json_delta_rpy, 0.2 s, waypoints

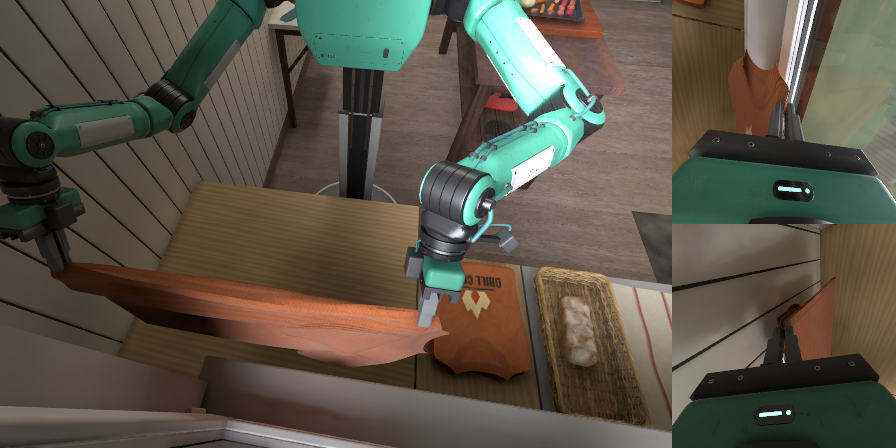R 824 -443 1349, 55 1 -84, -84 -1 -55, 6. L 822 187 1349, 56 0 -83, 83 0 56, 4. Base. Camera 980 77 1871, -50 -9 -86, -16 99 -1

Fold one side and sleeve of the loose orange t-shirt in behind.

{"right": {"position": {"x": -11.8, "y": -0.3, "z": -11.1}, "rotation": {"roll": 0.0, "pitch": -0.5, "yaw": 0.0}, "grip": 0.03}, "left": {"position": {"x": -11.4, "y": 0.3, "z": -11.9}, "rotation": {"roll": 0.3, "pitch": -0.1, "yaw": 0.1}, "grip": 0.03}}
